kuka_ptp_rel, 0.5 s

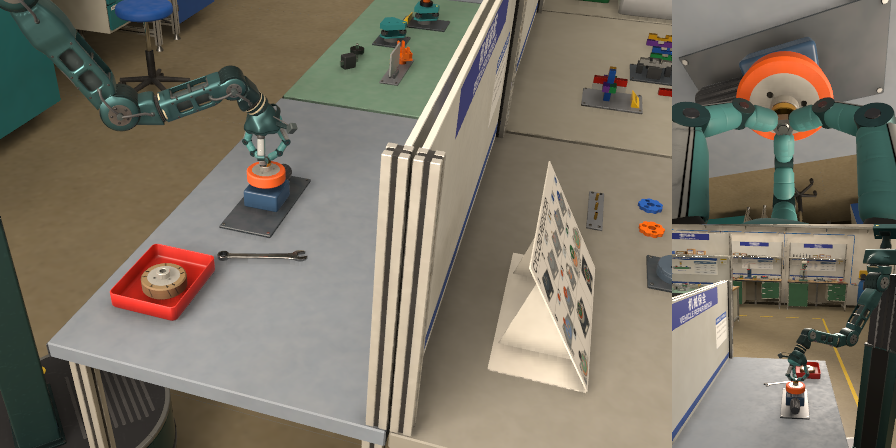R joints 15 24 83 10 -66 166, 574 -115 128, 3 0 -100, -100 3 -3, 13, tips 0 -15 135, 12 7 136, -13 7 137. Torso joints 829. Base. Camera -70 -1682 1059, 40 73 -55, 88 -47 2

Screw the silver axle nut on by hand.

PTP_REL {A1 2.91, A2 1.47, A3 -2.63, A4 14.25, A5 -4.56, A6 -22.72}
GRIP(21.5)
SET_thumb({thumb_x 0.0, thumb_y -7.5, thumb_z 0.3})
SET_index({index_x 7.3, index_y 4.8, index_z 1.6})
SET_middle({middle_x -7.8, middle_y 5.0, middle_z 1.7})
